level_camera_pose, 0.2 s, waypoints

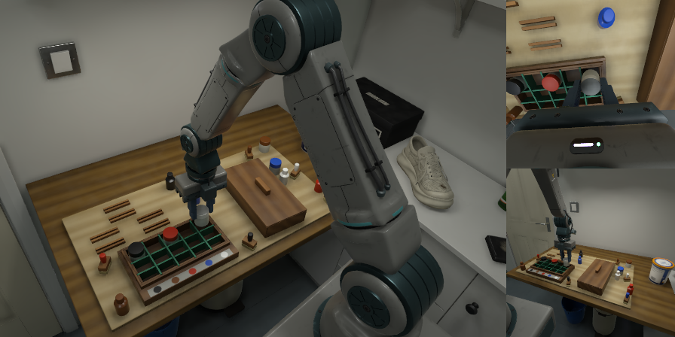R -66 698 642, 0 100 0, 83 0 56, 35. Base. Camera 787, 6 65 76, 100 -9 0
R483675411500600500583500556035 B500500500

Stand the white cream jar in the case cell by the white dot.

R484682411500600501583500556032
